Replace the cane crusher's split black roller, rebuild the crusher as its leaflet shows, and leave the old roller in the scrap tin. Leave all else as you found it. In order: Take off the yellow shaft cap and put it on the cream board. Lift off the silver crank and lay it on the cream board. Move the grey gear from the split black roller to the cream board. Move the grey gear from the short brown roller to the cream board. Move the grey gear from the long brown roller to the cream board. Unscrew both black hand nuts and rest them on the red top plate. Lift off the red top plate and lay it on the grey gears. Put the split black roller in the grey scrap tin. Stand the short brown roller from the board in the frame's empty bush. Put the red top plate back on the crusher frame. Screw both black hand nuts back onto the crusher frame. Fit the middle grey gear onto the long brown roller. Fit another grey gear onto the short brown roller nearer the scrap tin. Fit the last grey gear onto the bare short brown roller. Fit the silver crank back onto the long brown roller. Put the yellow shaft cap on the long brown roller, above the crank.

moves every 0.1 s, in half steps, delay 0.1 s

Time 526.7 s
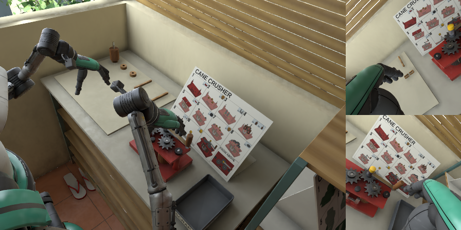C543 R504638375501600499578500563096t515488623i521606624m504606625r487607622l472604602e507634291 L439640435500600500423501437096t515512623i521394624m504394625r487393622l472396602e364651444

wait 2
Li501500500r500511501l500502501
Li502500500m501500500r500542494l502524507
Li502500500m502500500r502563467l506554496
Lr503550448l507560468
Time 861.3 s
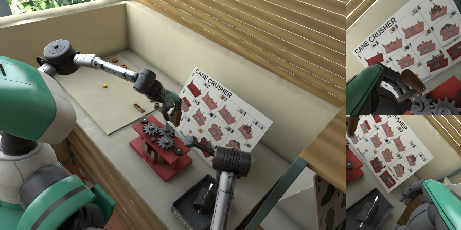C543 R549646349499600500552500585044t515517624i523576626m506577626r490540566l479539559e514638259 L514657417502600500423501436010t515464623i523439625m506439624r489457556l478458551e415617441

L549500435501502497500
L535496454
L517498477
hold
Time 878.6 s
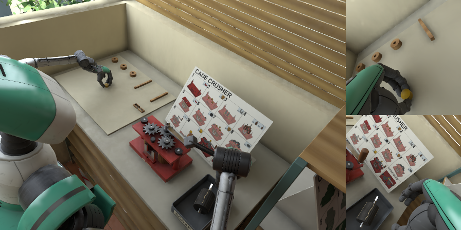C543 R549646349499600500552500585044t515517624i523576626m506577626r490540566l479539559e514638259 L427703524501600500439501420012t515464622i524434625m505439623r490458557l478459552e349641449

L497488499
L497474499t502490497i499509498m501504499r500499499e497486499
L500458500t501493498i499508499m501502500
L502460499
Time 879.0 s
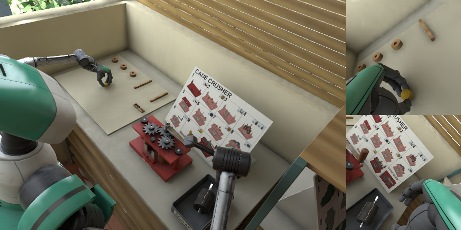C543 R549646349499600500552500585044t515517624i523576626m506577626r490540566l479539559e514638259 L427700524501600500439500420013t516464623i523434625m506439624r490457556l478459551e348639449

Li499507498
L500496500
hold
hold
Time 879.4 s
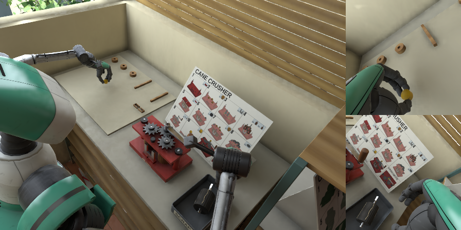C543 R549646349499600500552500585044t515517624i523576626m506577626r490540566l479539559e514638259 L427696524501600500439500420013t515465623i523435625m506439624r490457556l478459551e348639449

L513492482500502500500
L529484462500506500500
L549474440500508500500
L560468425500510500500
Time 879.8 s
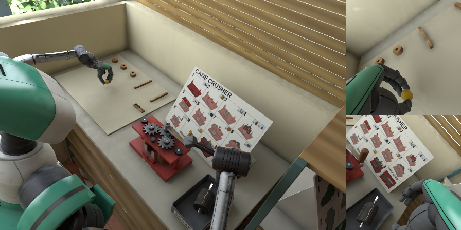C543 R549646349499600500552500585044t515517624i523576626m506577626r490540566l479539559e514638259 L431695519500600500437500422013t515465623i523435625m506439624r490457556l478459551e347638449

L567464414500512500500
L568464411500512500500t502489497i499508498m500503499
L571466412500512500500t502487496i499509498m500504499e517484507
L571464412500512500500t502486495i499510497m500505498
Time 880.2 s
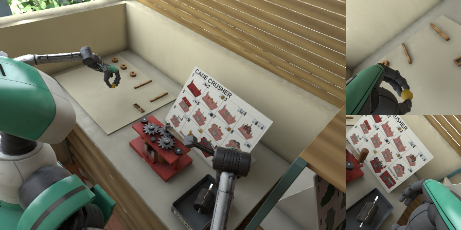C543 R549646349499600500552500585044t515517624i523576626m506577626r490540566l479539559e514638259 L442689504500600500432500426013t516465623i523435625m506439624r490457556l478459551e348637449

L571464412498512501500
L570466410498512501500t502485495i498512497m499507498
L571464412498512501500
L569464413500512500500e545480512
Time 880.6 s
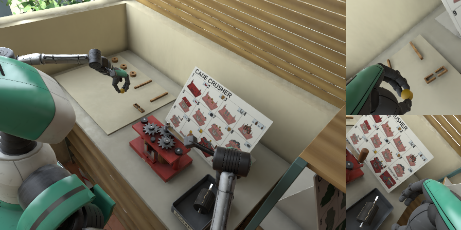C543 R549646349499600500552500585044t515517624i523576626m506577626r490540566l479539559e514637258 L457682486500600500427500432012t516464623i524435625m506439624r490457556l478459551e355635451

L569464413500512500500e551476511
L568464411499512498500t502490497i499509497m501502499e555478509
L570462410497512499500e567478507
L571464412498512501500
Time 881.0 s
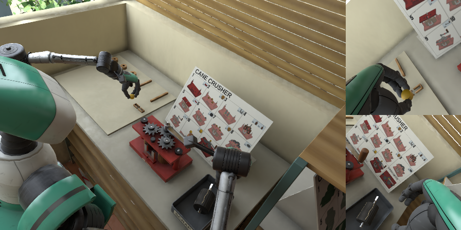C543 R549646349499600500552500585044t515517624i523576626m506577626r490540566l479539559e514638259 L471674468500600500421500438012t516465623i524435626m506440625r490457556l478459551e365631454

L571466412500512500500
L569466413500512500500
L569464413500512500500e579476492
L569462413499512498500e583472485
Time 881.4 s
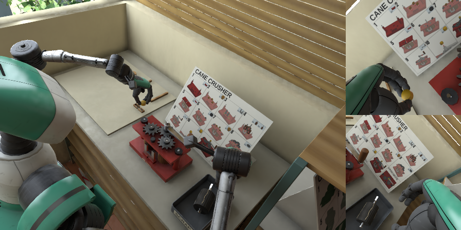C543 R549646349499600500552500585044t515517624i523576626m506577626r490540566l479539559e514637259 L487667448500600499416500446013t516465623i524435625m506439625r490457556l478459551e384625454

L571464412501512497500e578470481
L569464413501512497500
L567466414500512500500
L564468420500510500500
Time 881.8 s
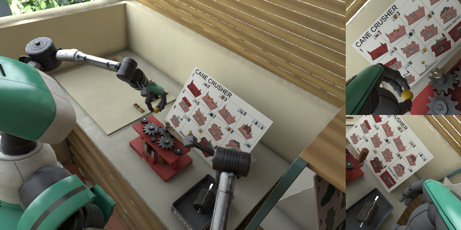C543 R549646349499600500552500585044t515517624i523576626m506577626r490540566l479539559e514638259 L501659430501600500412500453013t516465623i524435625m506439625r490457556l478459551e401620449

L550488437500508500500
L532506458499506498500
L513512482t502488496m500503498
Lt502489497m500503499
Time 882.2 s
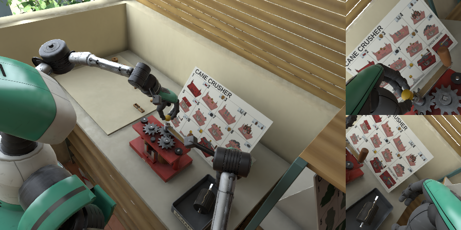C543 R549646349499600500552500585044t515517624i523576626m506577626r490540566l479539559e514638259 L510657419500600499409500458013t516465623i524435625m506439625r490457556l478459551e409619445

L500500500
hold
hold
L495506503e492494502
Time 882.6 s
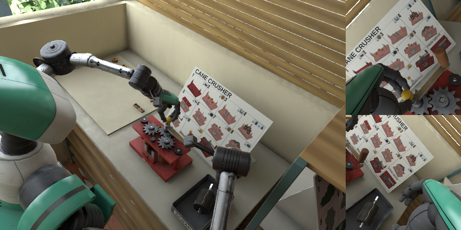C543 R549646349499600500552500585044t515517624i523576626m506577626r490540566l479539559e514638259 L510658418501600499409500458013t516465624i524435625m507439625r490457556l478459551e410620445

L490514507e491500505
L492516506
L496516502
L500508500
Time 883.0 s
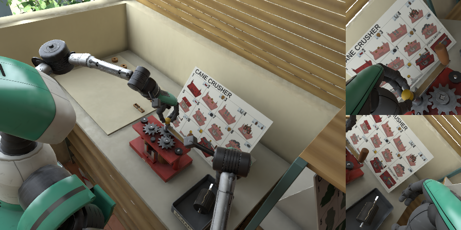C543 R549646349499600500552500585044t515517624i523576626m506577626r490540566l479539559e514638259 L509661419501600499409500458012t516465624i524435625m507439625r490457556l478459551e409620446

Lt503487495i498509497m499504498
Lt503489496i498509498m500503499
hold
hold
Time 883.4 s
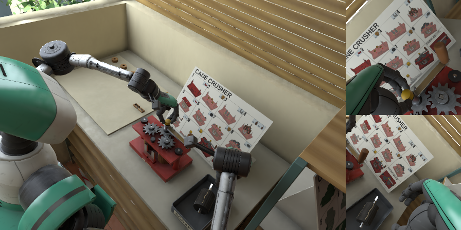C543 R549646349499600500552500585044t515517624i523576626m506577626r490540566l479539559e514638259 L509662419501600499409500458012t517465623i524434626m506440625r490457556l478459551e409621446

hold
L500504500t501487495i498511496m499504498
L498510501t501482493i498514495m499507497
L498512501t501481492
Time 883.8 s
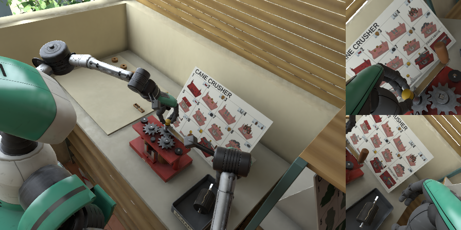C543 R549646349499600500552500585044t515517624i523576626m506577626r490540566l479539559e514638259 L509662419501600499409500458012t517464623i524435625m506440624r490457556l478459551e409621446

L498512501t502480492i498515495
L500514500501500502500t502477491i497516495m500508497
L500514500t503474489i497518494m500509496
Lt503471487i497520493m500511495
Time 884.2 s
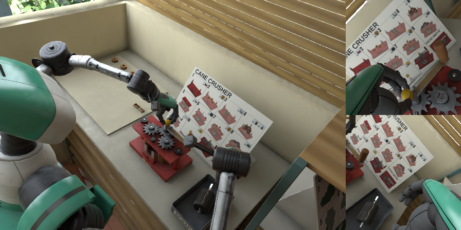C543 R549646349499600500552500585044t515517624i523576626m506577626r490540566l479539559e514638259 L509663419501600500409501458011t517464623i524435625m506441624r490457556l478459551e408621446

L498512501m500510495
hold
Lm499509496
hold
L500508500
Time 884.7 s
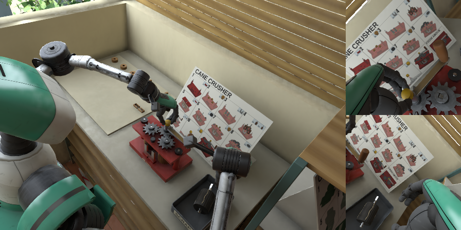C543 R549646349499600500552500585044t515517624i523576626m506577626r490540566l479539559e514638259 L509663419501600500409501458010t517463623i523435625m506442623r490457556l478459551e409622446

L500502500i498521492m500505498
L500498500
L500492500
L500490500
